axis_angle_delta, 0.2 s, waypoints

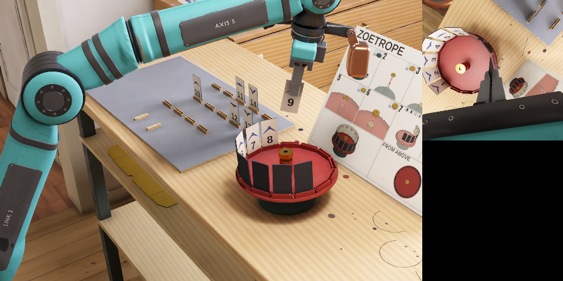R 812 -141 214, -18 11 -98, 52 85 0, 1. Camera 178 -1332 888, 30 81 -51, 92 -39 -8

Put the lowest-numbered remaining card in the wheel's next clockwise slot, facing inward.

position: 0.0 0.0 -2.0; rotation: 0.05 0.11 -0.99 0.5; gripper: 0.0
